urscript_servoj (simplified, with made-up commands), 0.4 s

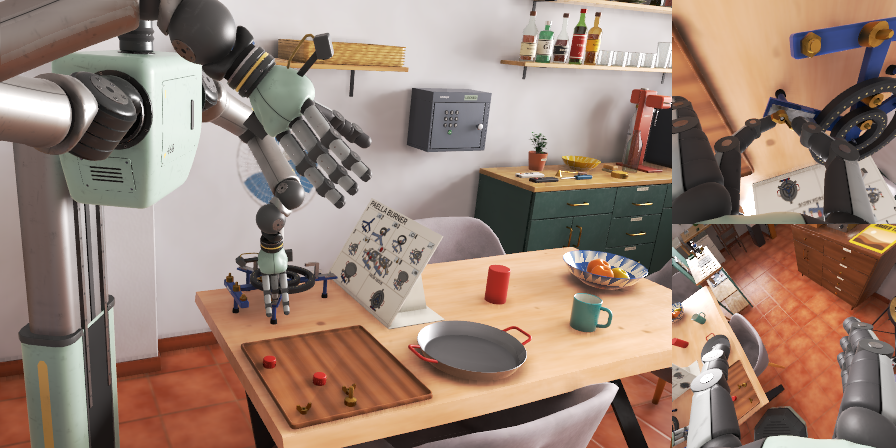R joints 52 104 -16 131 -66 4 -131, 496 -411 642, 79 9 -60, -4 -98 -19, 126, tips 0 -75 145, 23 74 147, 0 74 147, -23 74 147. L joints 32 70 -78 123 -72 -48 66, 258 382 102, 1 24 -97, -30 92 23, 17, tips 0 18 145, 23 -101 131, 0 -16 147, -23 -101 131. Torso joints 886. Base. Camera 538 -1171 789, -7 95 -29, 99 10 6
right: servoj([0.9149, 1.8104, -0.2761, 2.2862, -1.1458, 0.0705, -2.2787])
right: rq_move(0)
right: set_thumb([0.000, -0.075, 0.145])
right: set_index([0.023, 0.074, 0.147])
right: set_middle([0.000, 0.074, 0.147])
right: set_ring([-0.023, 0.074, 0.147])
left: servoj([0.5516, 1.2291, -1.3562, 2.1498, -1.2550, -0.8382, 1.1556])
left: rq_move(221)
left: set_thumb([0.000, 0.018, 0.145])
left: set_index([0.023, -0.101, 0.131])
left: set_middle([0.000, -0.016, 0.147])
left: set_ring([-0.023, -0.101, 0.131])
set_torso([0.886])
set_base([0.000, 0.000, 0.0000])

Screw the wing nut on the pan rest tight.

left: servoj([0.5829, 1.2298, -1.3952, 2.1505, -1.2447, -0.8367, 0.2555])
left: rq_move(223)
left: set_thumb([0.000, 0.017, 0.144])
left: set_index([0.023, -0.103, 0.128])
left: set_ring([-0.023, -0.103, 0.128])
set_base([0.000, 0.000, -0.0001])
